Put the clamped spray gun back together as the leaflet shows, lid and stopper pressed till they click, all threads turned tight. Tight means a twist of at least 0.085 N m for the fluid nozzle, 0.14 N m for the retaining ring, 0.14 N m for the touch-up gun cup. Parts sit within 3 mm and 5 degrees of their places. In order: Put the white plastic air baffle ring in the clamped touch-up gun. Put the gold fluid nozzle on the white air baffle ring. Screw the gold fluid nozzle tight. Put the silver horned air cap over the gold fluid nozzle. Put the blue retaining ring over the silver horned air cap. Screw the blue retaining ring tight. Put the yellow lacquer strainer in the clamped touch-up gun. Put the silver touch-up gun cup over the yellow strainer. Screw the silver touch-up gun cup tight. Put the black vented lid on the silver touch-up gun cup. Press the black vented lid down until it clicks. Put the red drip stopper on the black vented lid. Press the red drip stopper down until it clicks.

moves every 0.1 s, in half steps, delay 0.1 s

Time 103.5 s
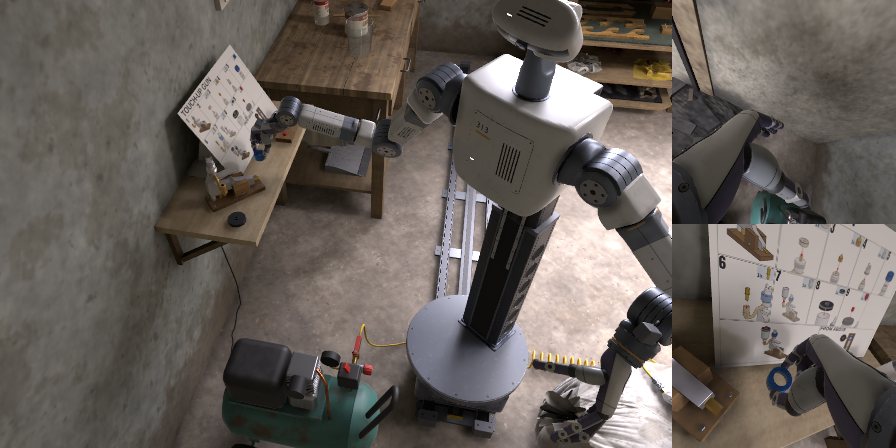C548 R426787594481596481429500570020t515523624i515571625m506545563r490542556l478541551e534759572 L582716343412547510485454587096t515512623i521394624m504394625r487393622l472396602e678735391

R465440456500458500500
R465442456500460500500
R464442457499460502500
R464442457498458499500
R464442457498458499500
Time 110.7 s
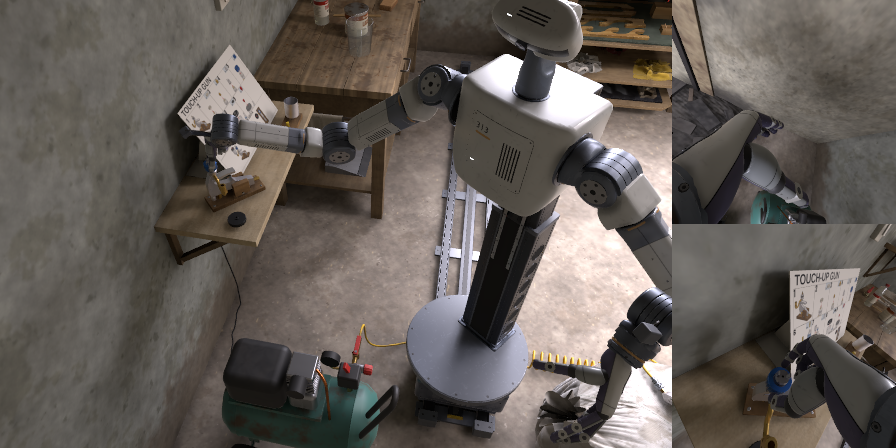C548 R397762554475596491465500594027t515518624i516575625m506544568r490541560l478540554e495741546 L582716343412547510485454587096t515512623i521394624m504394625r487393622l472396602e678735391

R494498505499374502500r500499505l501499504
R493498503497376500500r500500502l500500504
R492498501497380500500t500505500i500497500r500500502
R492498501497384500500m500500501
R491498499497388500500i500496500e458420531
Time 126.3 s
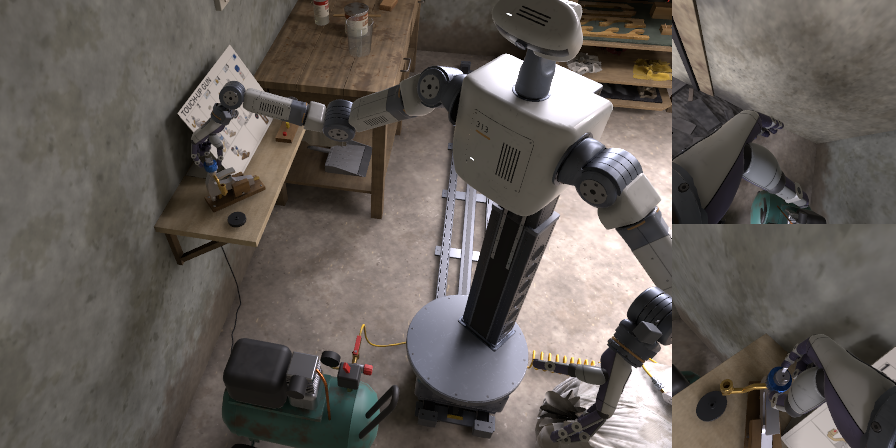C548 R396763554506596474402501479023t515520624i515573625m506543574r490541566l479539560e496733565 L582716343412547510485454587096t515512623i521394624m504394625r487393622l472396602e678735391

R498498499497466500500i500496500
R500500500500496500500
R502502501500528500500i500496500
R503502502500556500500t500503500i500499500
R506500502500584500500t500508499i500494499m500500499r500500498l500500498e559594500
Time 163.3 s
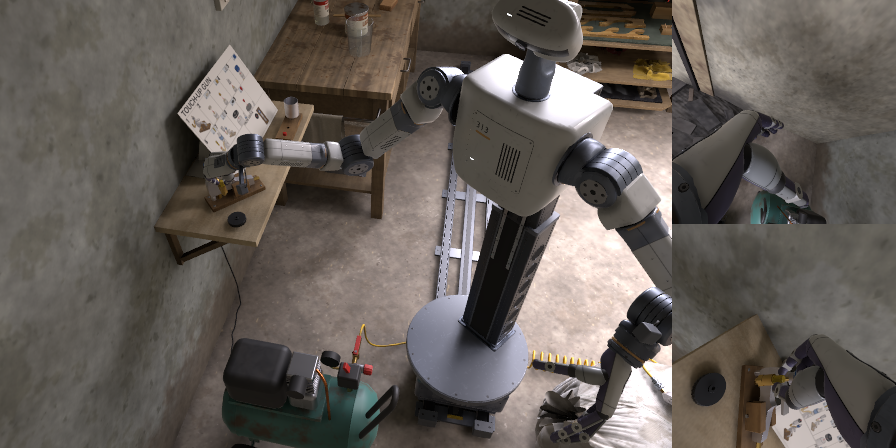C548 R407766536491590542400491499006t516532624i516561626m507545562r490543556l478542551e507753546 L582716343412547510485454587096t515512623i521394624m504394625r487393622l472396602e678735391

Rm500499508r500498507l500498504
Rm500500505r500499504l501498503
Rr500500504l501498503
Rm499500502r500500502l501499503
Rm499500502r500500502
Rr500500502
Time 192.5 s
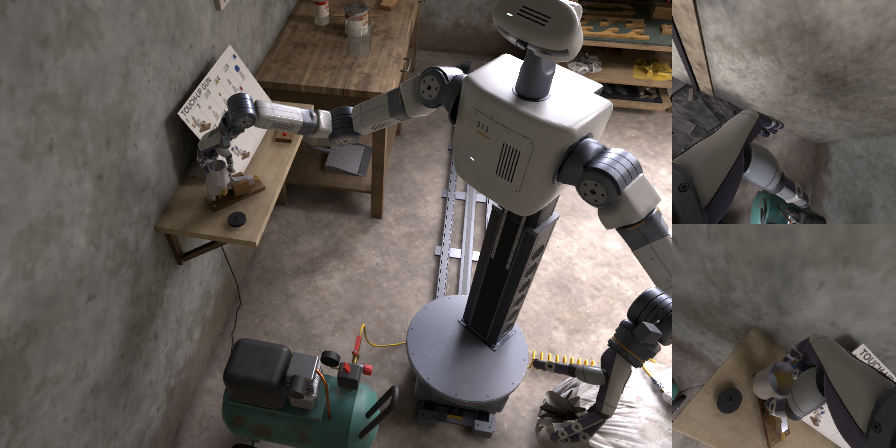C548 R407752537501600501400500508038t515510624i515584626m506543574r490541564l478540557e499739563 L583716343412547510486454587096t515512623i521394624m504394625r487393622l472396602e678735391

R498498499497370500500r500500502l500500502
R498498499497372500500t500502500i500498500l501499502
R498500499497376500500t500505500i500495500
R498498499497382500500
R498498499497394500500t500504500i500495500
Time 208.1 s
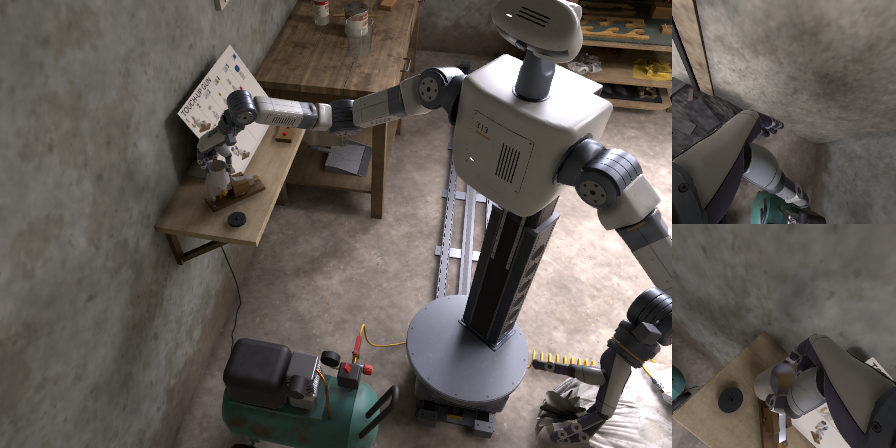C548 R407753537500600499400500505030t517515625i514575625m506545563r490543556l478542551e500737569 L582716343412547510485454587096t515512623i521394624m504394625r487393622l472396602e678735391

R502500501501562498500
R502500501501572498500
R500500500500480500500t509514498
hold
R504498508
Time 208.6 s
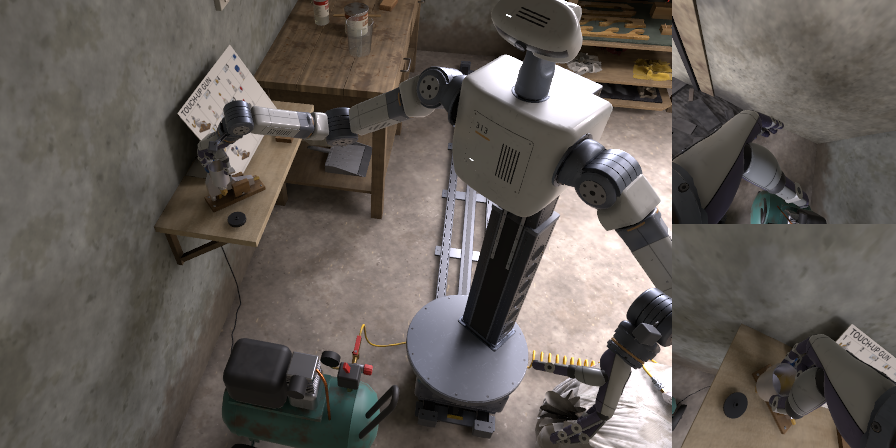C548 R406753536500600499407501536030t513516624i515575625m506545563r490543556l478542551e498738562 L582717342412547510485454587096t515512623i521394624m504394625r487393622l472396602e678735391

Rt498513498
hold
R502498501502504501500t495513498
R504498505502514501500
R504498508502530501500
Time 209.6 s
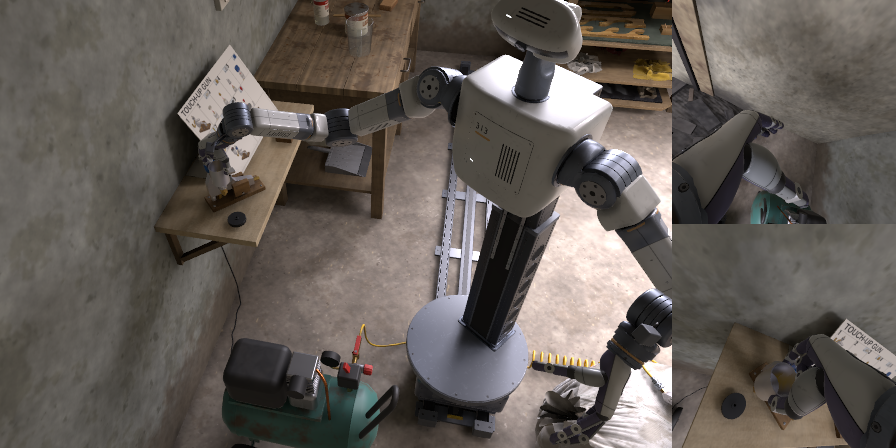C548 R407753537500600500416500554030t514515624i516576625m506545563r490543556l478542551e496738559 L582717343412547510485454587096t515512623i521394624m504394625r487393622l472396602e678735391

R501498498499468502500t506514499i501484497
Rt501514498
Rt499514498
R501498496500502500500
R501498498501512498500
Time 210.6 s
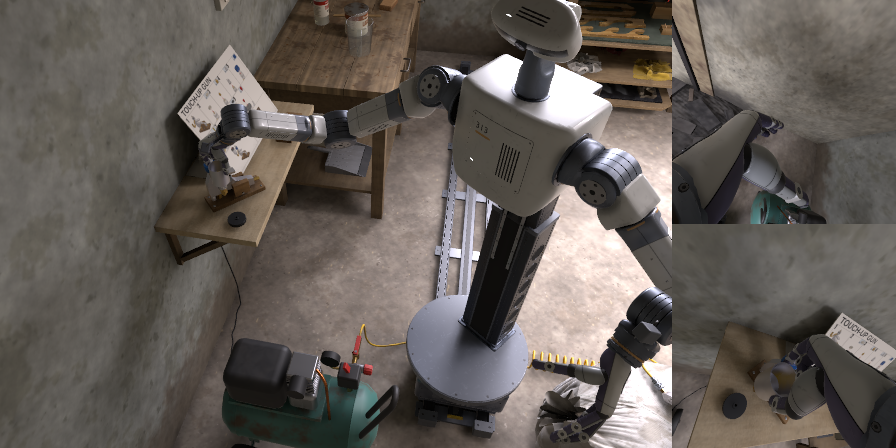C548 R407753537500600500420500560030t511515624i515576625m506545563r490543556l478542551e495738556 L582716343412547510485454587096t515512623i521394624m504394625r487393622l472396602e678735391

R503500502
hold
Rt500513499
hold
Rt498509499i501489498
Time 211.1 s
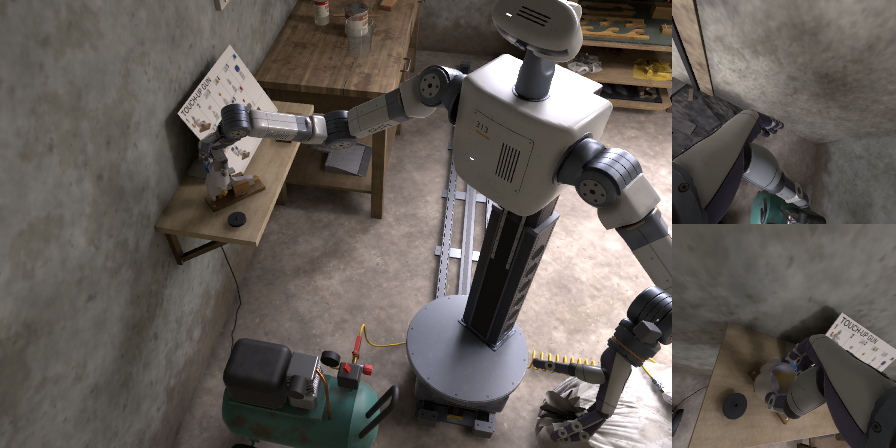C548 R407753537500600500417500556030t520516624i515576625m506545563r490543556l478542551e496738557 L582716343412547510485454588096t515512623i521394624m504394625r487393622l472396602e678735391

R504500505t500503500i500497500
R504500508500496500500t501499500i500501500
R504500508501478498500t501496500i500503500
R502500504503456500500t500495500i500506500m500500501
R500500503500428500500t497494500i500506500m500499505r500500503l500499501
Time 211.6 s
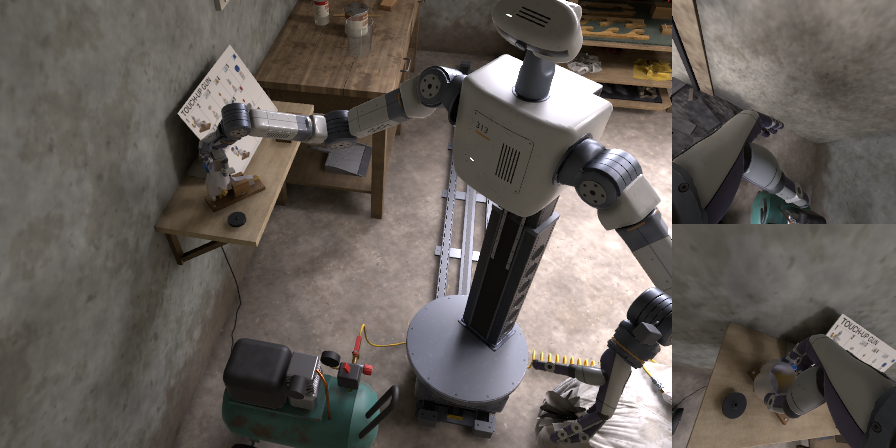C548 R407753537500600500415500553033t520514625i515578625m506545563r490543556l478542551e496738558 L582716343412547510485454587096t515512623i521394624m504394625r487393622l472396602e678735391

R499500502500408500500t495505500i501495500m500499511r500497510l501497509
R500500500498398499500t495506500i500495500
R500500500499400502500
R500498500497416500500t499500500i500500499
R500498500499438502500t500505499i501494499
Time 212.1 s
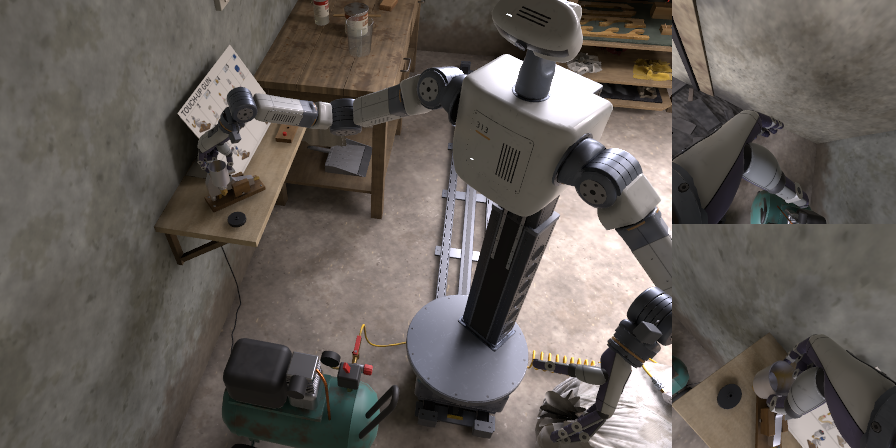C548 R407753537501600501401501484032t515515625i514579625m506544574r490540565l479539559e501736571 L582716343412547510485454587096t515512623i521394624m504394625r487393622l472396602e678735391

R500498497499466502500t501510499i502488499m500500497r500500497l500500498
Rt501515498i502484498l501500497
R500500500498498499500m500500497r500500497
Rt499516498i502485498m500500497r500500497l501501497
Rm500500497r500500497
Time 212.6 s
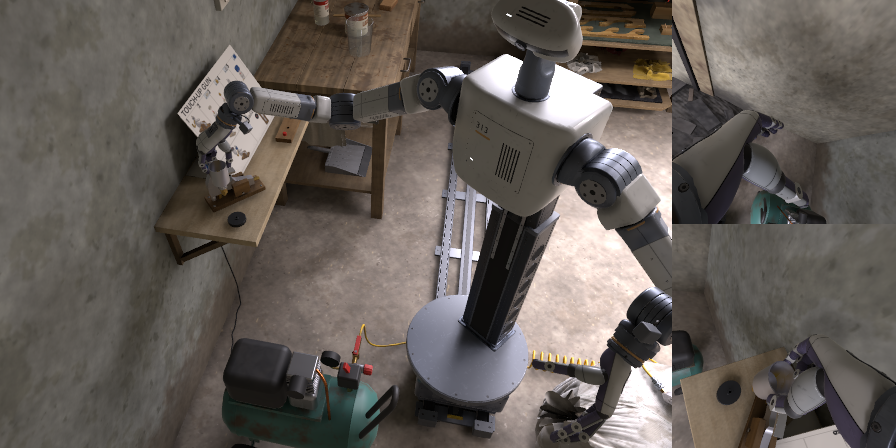C548 R407753537500600500410500457030t516516625i515577625m506544571r490540563l479539557e500734573 L582716343412547510485454587096t515512623i521394624m504394625r487393622l472396602e678735391

R501500498m500500497l500500498
Rm500500497r500500497l500500498
hold
Rm500500497r500501497l500501498
hold
Rt498515497m500500497l500501498
R501502498
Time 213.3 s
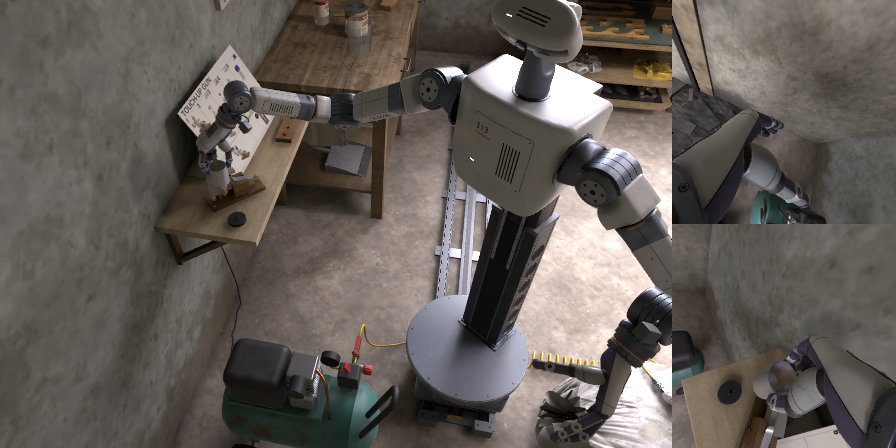C548 R407753537500600500410500457029t516516625i515577625m506544565r490541557l479540553e500733573 L582716343412547510485454587096t515512623i521394624m504394625r487393622l472396602e678735391

Rm500501498r499501499l500501499
hold
R500500497
R500500497500508500500r500502499
R501500498500520500500
R501500498500536500500
R500500500500552500500
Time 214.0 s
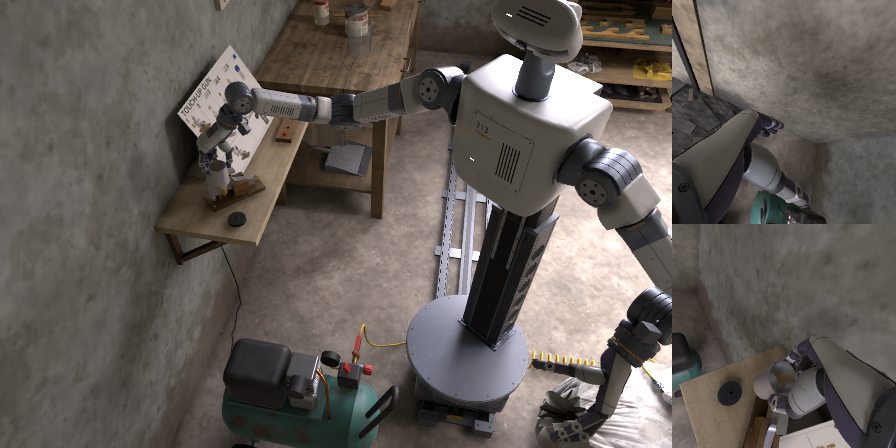C548 R407753537500600500406500465030t513516624i515577625m506545563r490543556l478541551e501734573 L582716343412547510485454587096t515512623i521394624m504394625r487393622l472396602e678735391

R500500500503564500500t503514498
R500500500503566500500t507514498
R500500500501568498500t511514498
R499500502500480500500t513514499
hold
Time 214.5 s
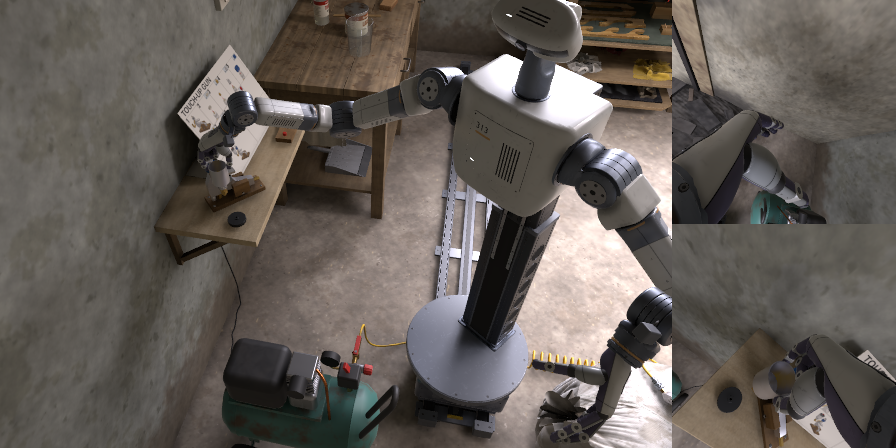C548 R407753538501600500401500514028t507517623i517576626m506545563r490543556l478541551e500737568 L582716343412547510485454587096t515512623i521394624m504394625r487393622l472396602e678735391

Rt514514498i500486497
Rt506515498
R501500491
R500500490497504500500
R501500488497516500500
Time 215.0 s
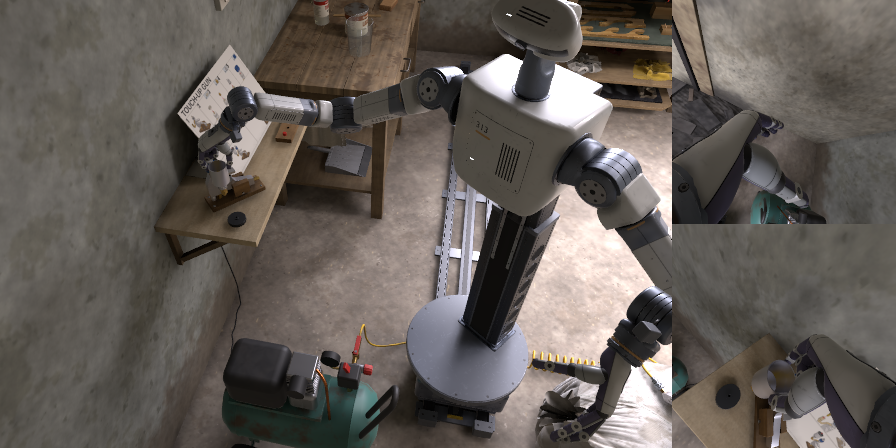C548 R407753538500600501400500490029t514517624i514577625m506545563r490543556l478541551e501736571 L582716343412547510485454587096t515512623i521394624m504394625r487393622l472396602e678735391

R500500486497530500500
R500500486499546502500
R499500487499556502500t510514498
R500500490500560500500t514515498
R500500497500500500500
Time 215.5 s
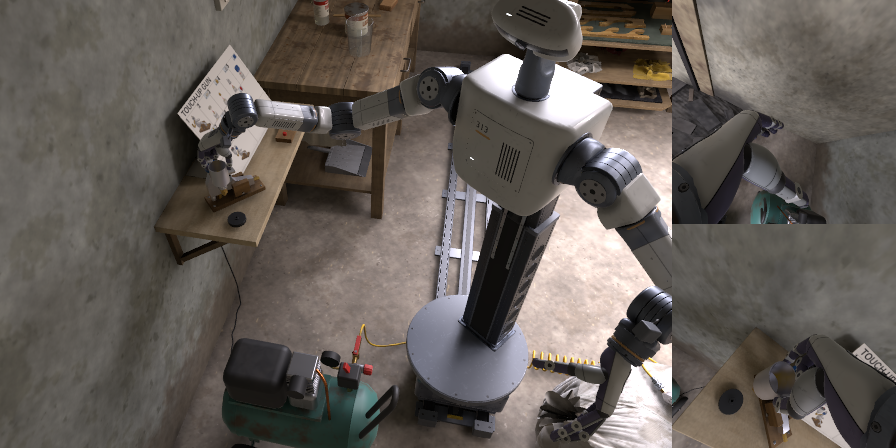C548 R407753537500600499402500522029t510516624i516577625m506545563r490543556l478541551e500737567 L582716343412547510485454588096t515512623i521394624m504394625r487393622l472396602e678735391

hold
Rt505514498i501486498
Rt498514498
hold
Rt496514498
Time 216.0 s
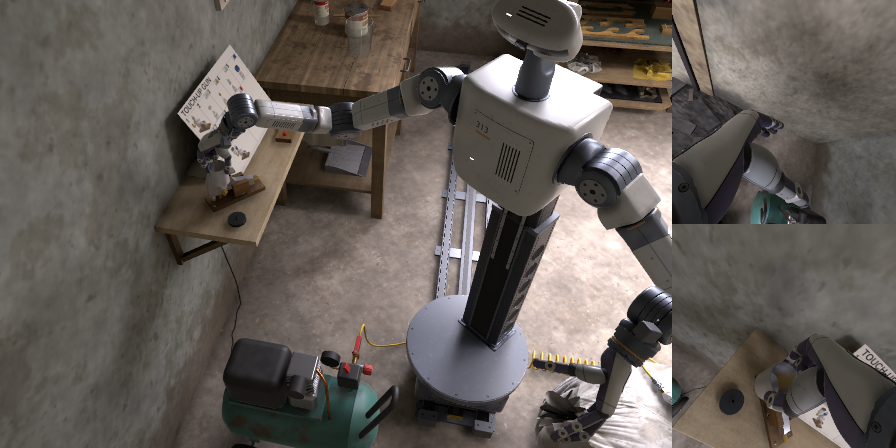C548 R407753537500600499401500517029t521517624i514577625m506545563r490543556l478541551e499737566 L583716343412547510485454587096t515512623i521394624m504394625r487393622l472396602e678735391

R500498503500508500500
R500498507502518501500
R500498507502536501500
R501498506503550500500t496514498
R501498506501560498500
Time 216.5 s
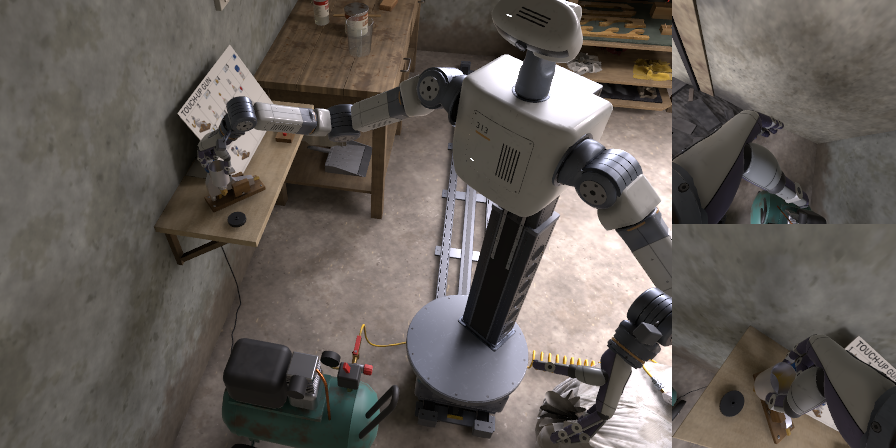C548 R407753536499600500405499532030t517516625i516576625m506545563r490543556l478541551e499738565 L582716343412547510485454587096t515512623i521394624m504394625r487393622l472396602e678735391

R501498508500564500500t502515498
R502500501499480502500
Rt506516498
hold
Rt499516497
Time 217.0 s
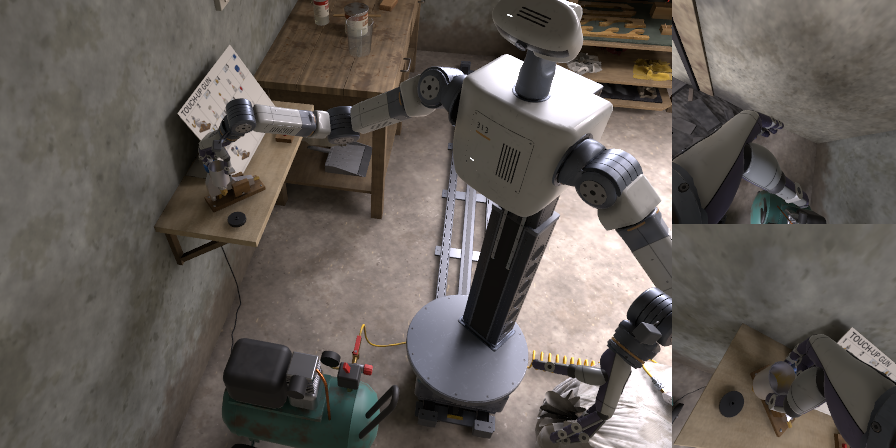C548 R407753537499600500407499537030t519516625i514577625m506545563r490543556l478541551e498738563 L583716343412547510486454588096t515512623i521394624m504394625r487393622l472396602e678735391

R498500496
R498500496500506500500t497515498
R497500498501516498500
R497500498501532498500
R497500498501548498500
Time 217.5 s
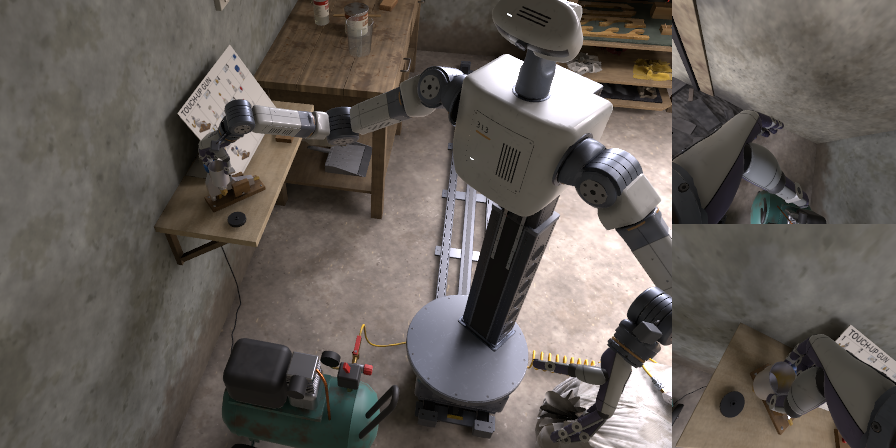C548 R407753537500600500410500543030t516516625i514576625m506545563r490543556l478541551e497738561 L583716343412547510485454587096t515512623i521394624m504394625r487393622l472396602e678735391

R500500497500558500500
R500500500500564500500t505516498
R500500500500486500500t509516498
Rt513515498
hold
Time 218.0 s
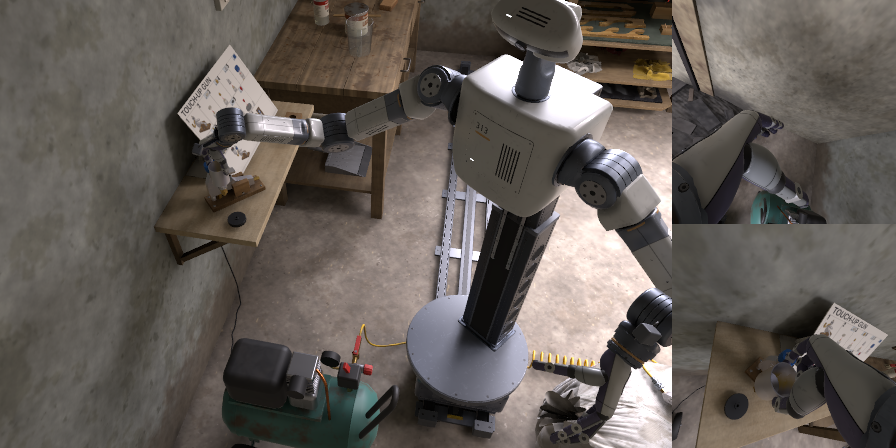C548 R407753537501600500421500561030t511515625i514576625m506545563r490543556l478541551e494737553 L582717343412547510485454587096t515512623i521394624m504394625r487393622l472396602e678735391

hold
Rt503516498
R496500495500504500500
R498500496499512502500
R498500496499526502500
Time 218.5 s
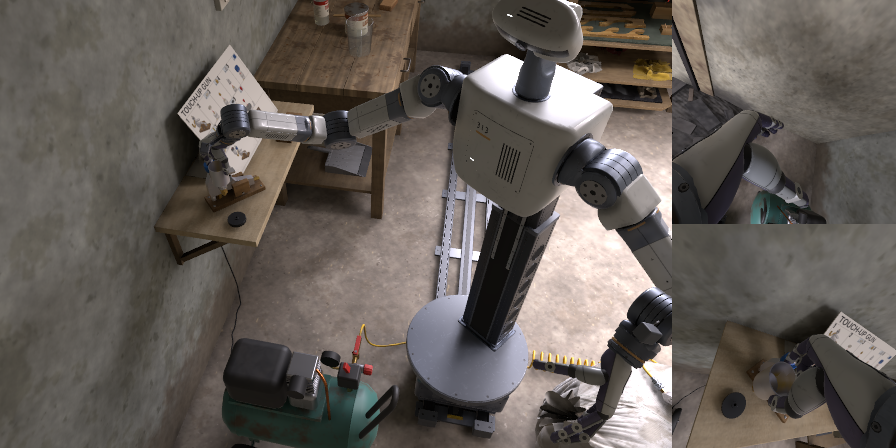C548 R407753537501600500419500558030t513515625i514576625m506545563r490543556l478541551e495738557 L583716343412547510485454587096t515512623i521394624m504394625r487393622l472396602e678735391

R498500496499540502500
R496500495500552500500t507516498
R496500495502556501500t510516498
R498500496502554501500t514516498
R502502501500484500500
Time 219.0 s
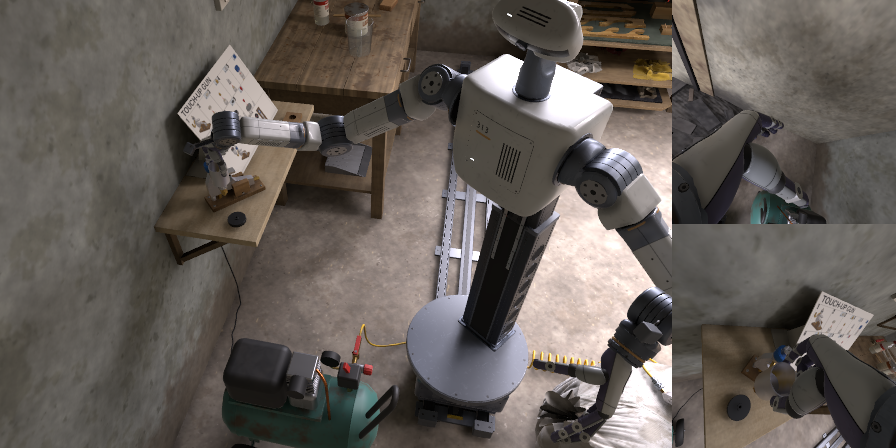C548 R406753537500600500444500583030t512516624i515576625m506545563r490543556l478541551e492737548 L583716343412547510485454587096t515512623i521394624m504394625r487393622l472396602e678735391

hold
Rt501513498i501485498
Rt494513498
hold
R502500501501500498500t495508499i501491499
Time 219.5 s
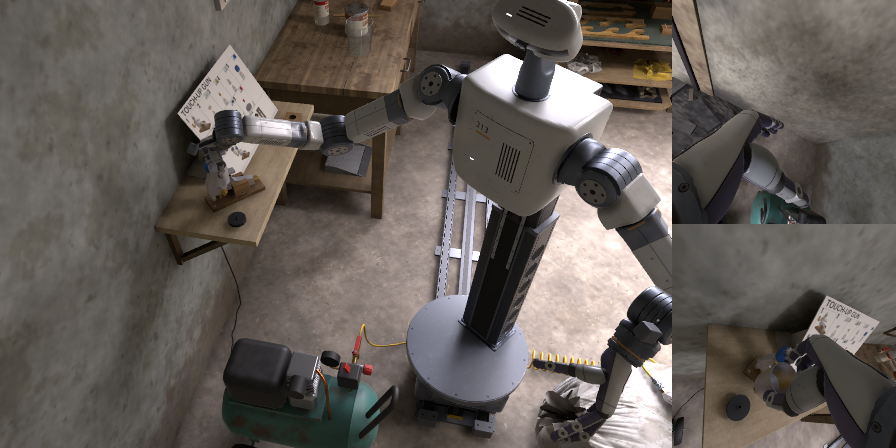C548 R406753537499600500435500576028t523517625i514576625m506545563r490543556l478541551e493737550 L582716343412547510485454587096t515512623i521394624m504394625r487393622l472396602e678735391

R504500505t501501500i501498500
R504500508501490498500t502498500i501502500
R503500507501470498500t501496500i500504500
R502500504500440497500t498494500i500507500m500499502r500499501l500499501
R500500503498406499500t493494500i500505500m500499506r500500503l500499504
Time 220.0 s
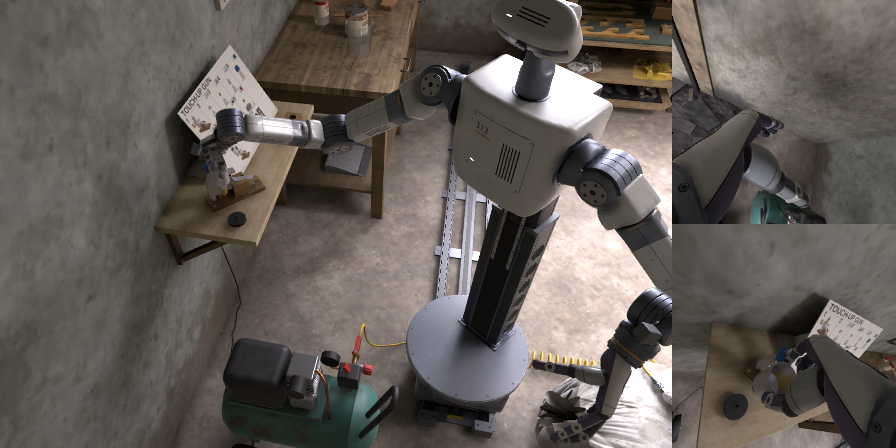C548 R407753537501600501427500568034t525514625i514579625m506545563r490543556l478541551e494738552 L582716343412547510485454587096t515512623i521394624m504394625r487393622l472396602e678735391

R499500502498384499500t492496500m500498507r500498506l500499503
R499500502499372502500t494499500m500499507r500499503l501499506
R498498499497370500500t496506500i500495500m500500507r500498507l501499506
R501498498497370500500t498505500
R500496497497378500500t499504500
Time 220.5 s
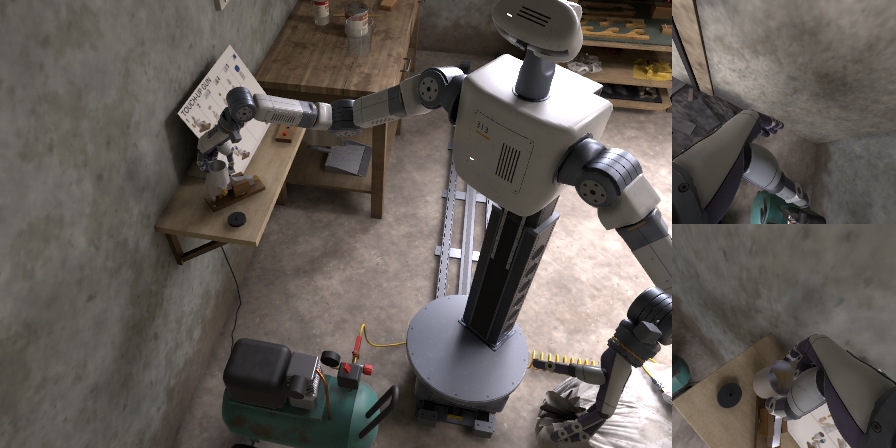C548 R407753537502600501402502479035t516512625i515581625m506543573r490541563l479539559e500737569 L583716343412547510486454587096t515512623i521394624m504394625r487393622l472396602e678735391

R498498499497400500500t500504500i501495500
R498498499497430500500i501499500
R500500500499464502500t500499500
R502500501499488502500t499504499i500495499m500500499l500500499
Rt500510498i501489498m500500497r500500497l500500497
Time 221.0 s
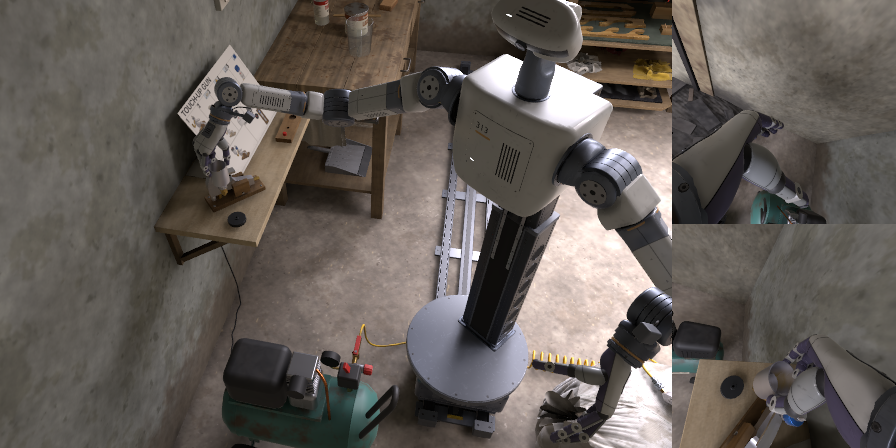C548 R407753537501600501433501426032t516514625i515579626m506543574r490540566l479539560e496729571 L582716343412547510485454587096t515512623i521394624m504394625r487393622l472396602e678735391

R500500500t500515498i501484498l501500497
Rt500513498m500500497r500500497
Rt500514498i501484498m500500497r500500497l501501497
Rm500500497
Rm500500497r500500497
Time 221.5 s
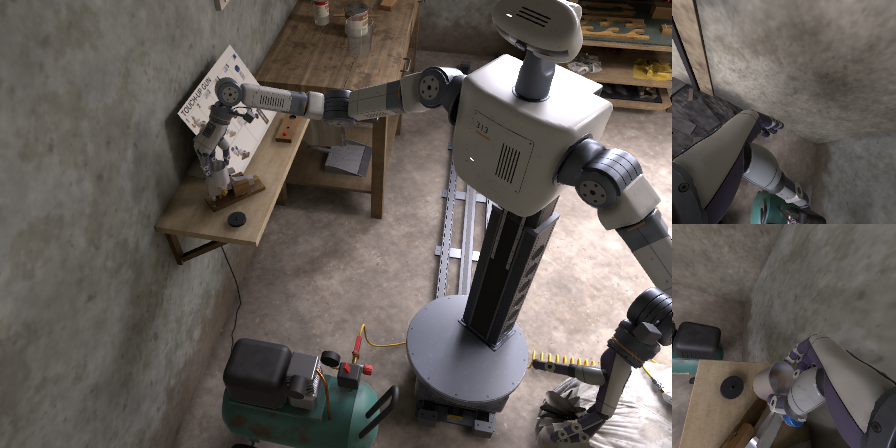C548 R407753537501600500433501426030t516516624i514577625m506544570r490540562l479540556e496729571 L582716343412547510485454587096t515512623i521394624m504394625r487393622l472396602e678735391

Rm500500497r500500497l500500498
R500500503
Rt500515498m500500497r500501497l500500498
hold
Rm500500497l500501498
hold
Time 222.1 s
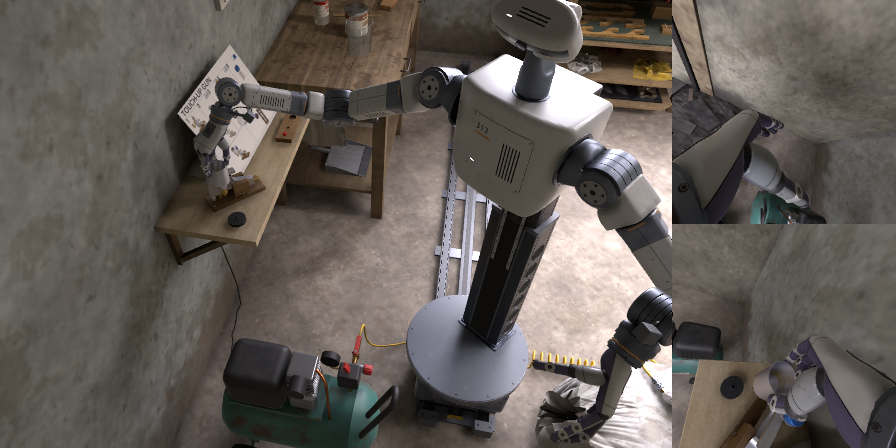C548 R407753537501600500433501426030t516516624i514577625m506544565r490541557l479540553e496729571 L582716343412547510485454587096t515512623i521394624m504394625r487393622l472396602e678735391

Ri502485497m500501498r499501499
R500500503500508500500
R500500503500522500500
R500500503500538500500t500514498m500501500r500502499l500501499
R500498503500552500500
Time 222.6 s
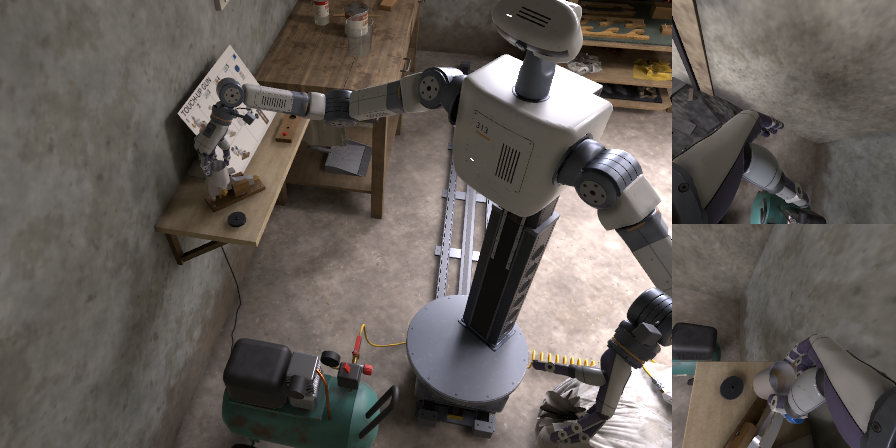C548 R407753537501600500427501432030t514516624i515577625m506545563r490542556l478541551e497730572 L582716343412547510485454587096t515512623i521394624m504394625r487393622l472396602e678735391

R498498503500562500500t504514498
R499498504500564500500t507513498
R502500501500484500500t510513499
hold
hold
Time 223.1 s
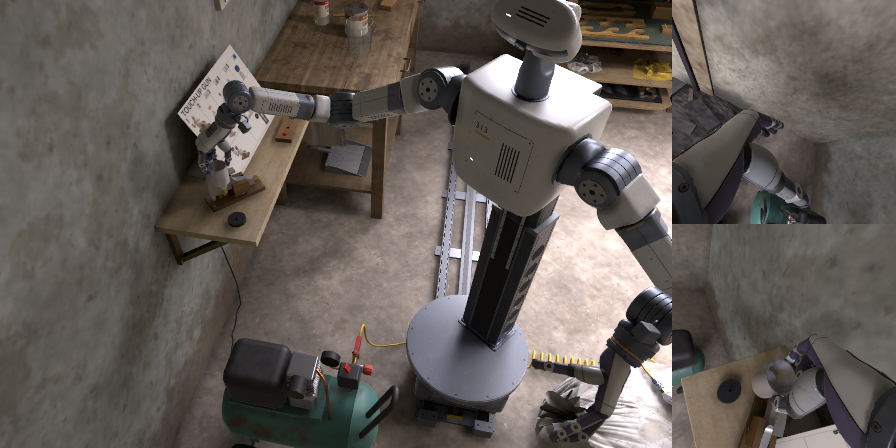C548 R406753538501600500414501448028t513518624i514577625m506545563r490544556l478542550e500733573 L582716343412547510485454587096t515512623i521394624m504394625r487393622l472396602e678735391

hold
hold
R507498487499512502500t502512498
R507498483499528502500
R509498484499548502500e511524491
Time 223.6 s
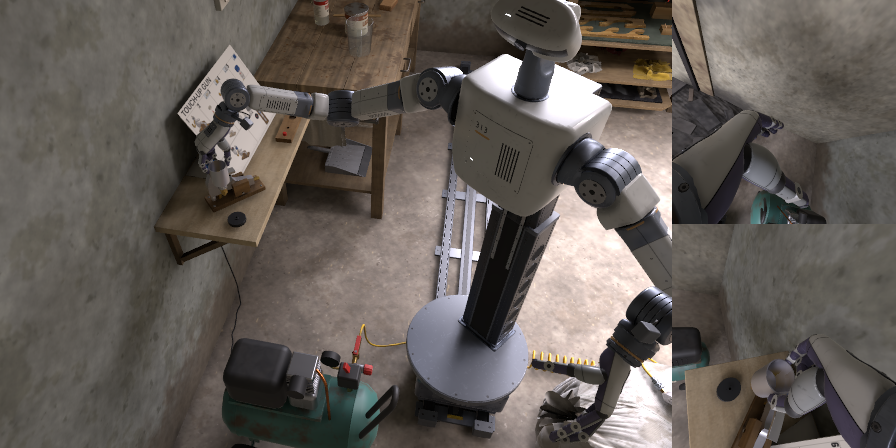C548 R406753538500600500414500449029t514517624i514577625m506545563r490544556l478542550e499732574 L582716343412547510485454588096t515512623i521394624m504394625r487393622l472396602e678735391

R507498487498562499500t507513498e507526483
R505498489498570499500
R504498491500570500500t513513499i501485498
R500498500502476501500
hold
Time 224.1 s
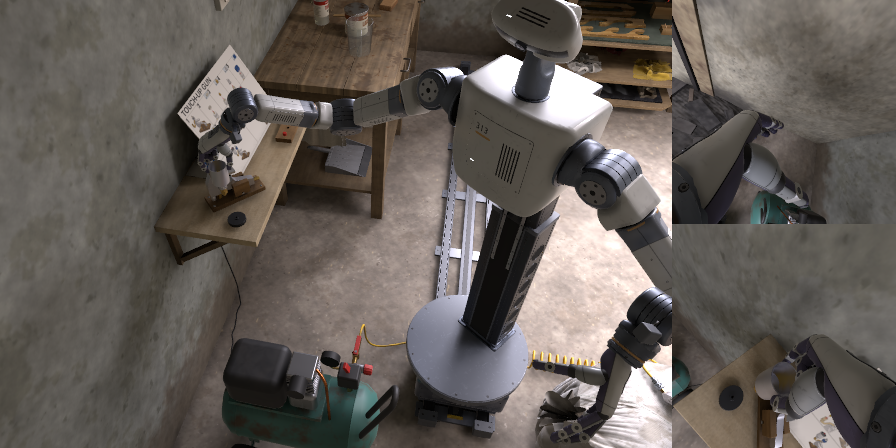C548 R407753536500600500400500494030t514517624i516577625m506545563r490544556l478542550e501737570 L582716343412547510485454587096t515512623i521394624m504394625r487393622l472396602e678735391

Rt503513498
Rt493512498
Rt491512498
R500498500500508500500
R499498504499520502500t491512498
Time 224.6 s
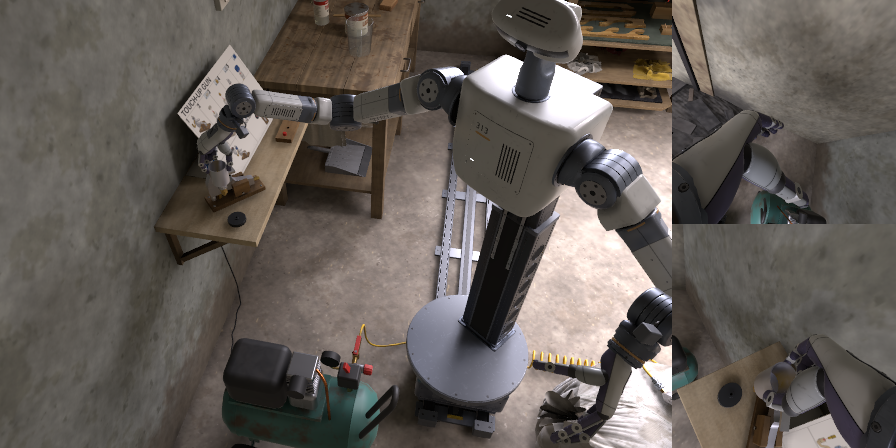C548 R407753537500600501405500470029t523517625i514577625m506545563r490544556l478542550e501734573 L582717343412547510485454587096t515512623i521394624m504394625r487393622l472396602e678735391

R498498506499538502500
R500498507500556500500
R498498506500568500500
R500500507500574500500
R500500503500500500500t502514498i500485497
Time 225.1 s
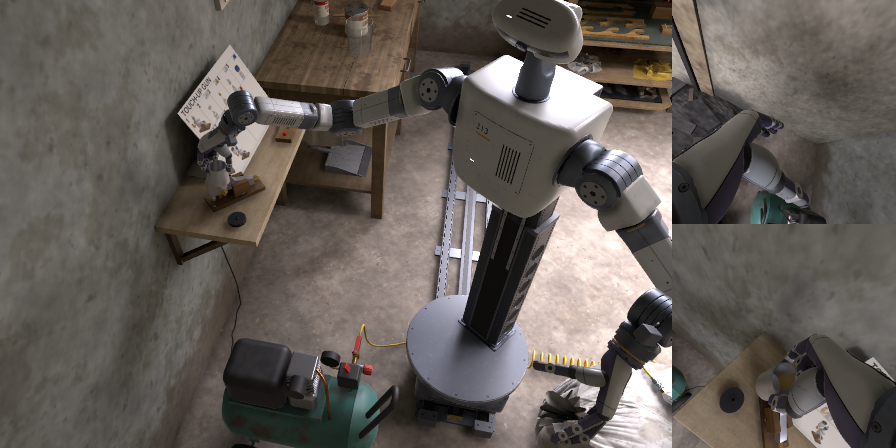C548 R407753536500600500400500509030t513516624i516576626m506545563r490544556l478542550e500737569 L582717342412547510485454587096t515512623i521394624m504394625r487393622l472396602e678735391

hold
Rt506514498
Rt500515498
hold
hold
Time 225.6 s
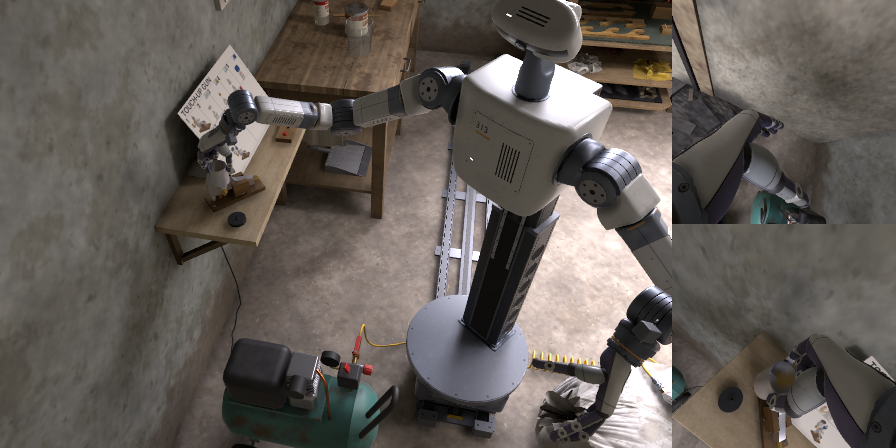C548 R407753537500600500400500503030t517516624i514577625m506545563r490544556l478542550e500737569 L582716343412547510485454587096t515512623i521394624m504394625r487393622l472396602e678735391

R500500500500508500500
R499500502500520500500
R500500500500538500500
R500500500502556501500
R500500500502566501500
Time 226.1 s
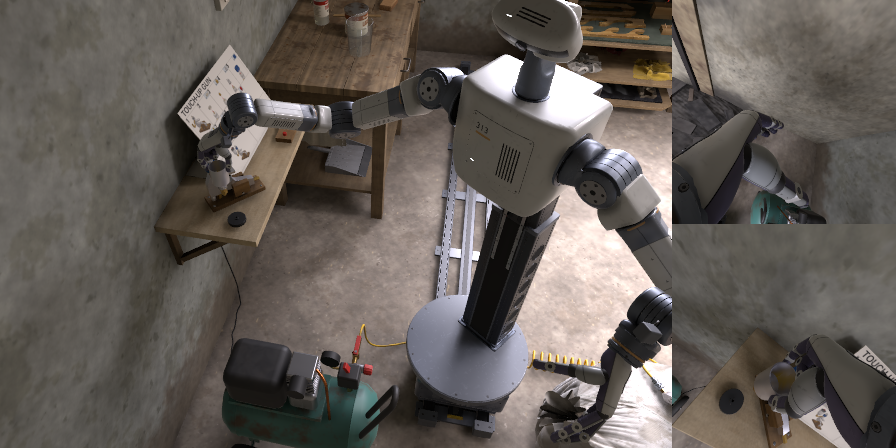C548 R407753537500600499402500520030t512516624i516576625m506545563r490544556l478542550e499737567 L582716343412547510485454587096t515512623i521394624m504394625r487393622l472396602e678735391

R500500500500500500500t507514498
Rt512514498
Rt514515498
Rt508515498
hold
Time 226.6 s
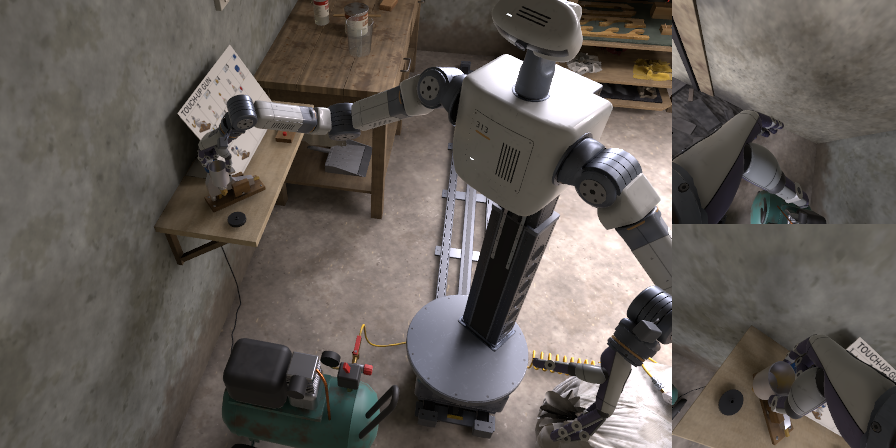C548 R407753538500600500403500525030t514515624i515576625m506545563r490544556l478542550e499738566 L582716344412547510485454588096t515512623i521394624m504394625r487393622l472396602e678735391

Rt505514498i501486498
Rt503507499i500493499
Rt501500500i501500500
Rt501497500i500502500
Rt501496500i500504500
